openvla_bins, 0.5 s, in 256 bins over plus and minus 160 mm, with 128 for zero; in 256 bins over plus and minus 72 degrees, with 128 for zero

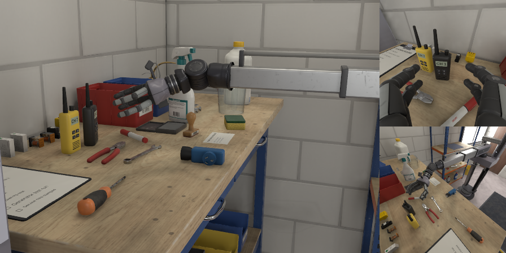R -205 -65 1229, -93 36 -5, -14 -24 96, 90, tips 19 -53 147, 18 53 147, -18 53 147, -18 -52 147. Camera 1256, 1 -97 -24

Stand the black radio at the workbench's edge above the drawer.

128 146 132 128 128 128 182 128 128 128 128 128 128 128 128 128 128 128 128
